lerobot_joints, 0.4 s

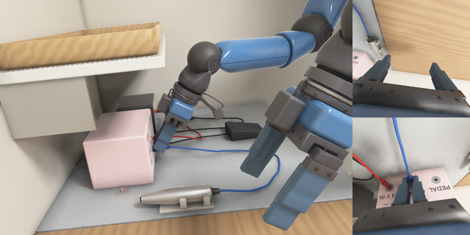R joints -25 29 65 -13 -64 26, 679 9 51, 53 2 -85, -3 100 1, 13. L joints 17 2 117 9 -88 -15, 530 320 124, 53 0 -85, 0 100 0, 94. Torso joints 690. Camera 625 612 336, 1 -94 -35, -99 2 -10
{"right_j1.pos": -24.6, "right_j2.pos": 29.2, "right_j3.pos": 64.7, "right_j4.pos": -13.1, "right_j5.pos": -64.2, "right_j6.pos": 25.8, "right_grip.pos": 14, "left_j1.pos": 17.4, "left_j2.pos": 2.2, "left_j3.pos": 116.5, "left_j4.pos": 9.0, "left_j5.pos": -87.9, "left_j6.pos": -15.5, "left_grip.pos": 100, "t1.pos": 690.5}

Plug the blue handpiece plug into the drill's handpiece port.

{"right_j1.pos": -24.8, "right_j2.pos": 28.9, "right_j3.pos": 65.2, "right_j4.pos": -13.2, "right_j5.pos": -64.7, "right_j6.pos": 26.1, "right_grip.pos": 35, "left_j1.pos": 17.4, "left_j2.pos": 2.2, "left_j3.pos": 116.5, "left_j4.pos": 9.0, "left_j5.pos": -87.9, "left_j6.pos": -15.5, "left_grip.pos": 100, "t1.pos": 690.4}
